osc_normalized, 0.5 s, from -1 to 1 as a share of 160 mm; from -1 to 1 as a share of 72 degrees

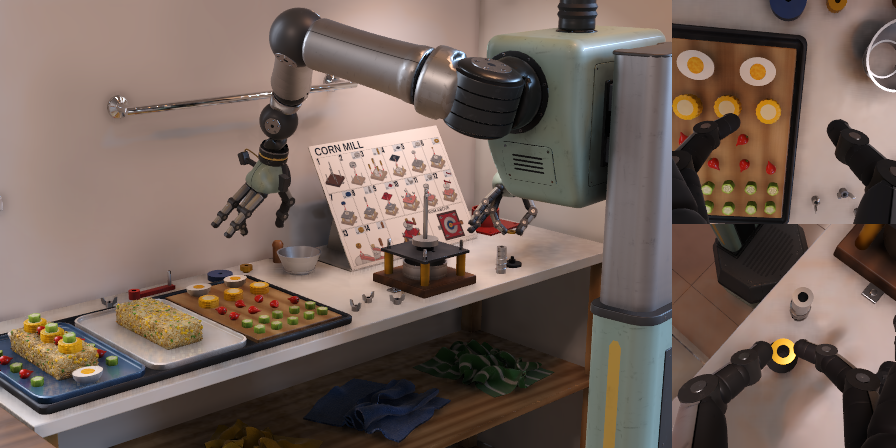R 438 -406 89, -34 48 -81, 80 60 3, 17, tips 0 -19 145, 23 89 139, 0 16 147, -23 89 140. L 695 125 155, 27 -3 -96, -11 -99 0, 73, tips 0 46 145, 23 -102 129, 0 -45 146, -23 -103 129. Base. Camera -925 1640 748, 66 -71 -26, -73 -68 0

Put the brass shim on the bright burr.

[0.145, 0.491, 0.475, -0.004, 0.008, 0.010, 0.97, 0.000, 0.000, 0.000, 0.000, 0.000, 0.000, 0.000, 0.000, 0.000, 0.000, 0.000, 0.000, 0.000, 0.000, 0.000, 0.000, 0.000, 0.000, -0.16, 0.000, 0.000, 0.000, 0.000, 0.000, 0.000, 0.000, 0.000, 0.000, 0.000, 0.000, 0.000, 0.000, 0.000, 0.000]
